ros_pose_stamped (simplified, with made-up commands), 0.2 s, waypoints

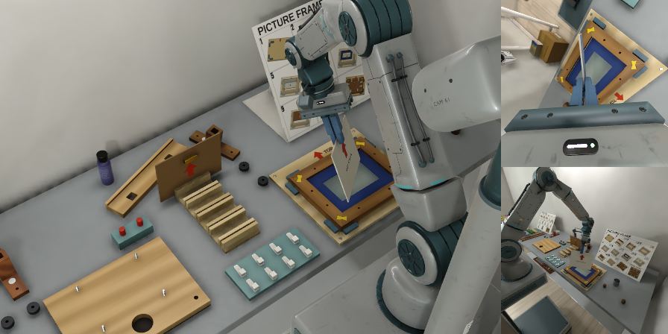R 458 -139 167, -43 -13 -89, 66 62 -41, 2. Base. Camera -302 643 1224, 55 -40 -73, -58 -81 0
pose: {position: {x: 0.4584, y: -0.1393, z: 0.1672}, orientation: {x: -0.407, y: -0.883, z: 0.154, w: 0.175}}
gripper: {position: 0.0024}
base: {forward: 0.0000, left: 0.0000, turn_left: 0.000}

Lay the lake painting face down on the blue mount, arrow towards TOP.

pose: {position: {x: 0.4581, y: -0.1453, z: 0.1531}, orientation: {x: -0.518, y: -0.816, z: 0.194, w: 0.170}}
gripper: {position: 0.0004}
base: {forward: 0.0002, left: 0.0000, turn_left: 0.000}
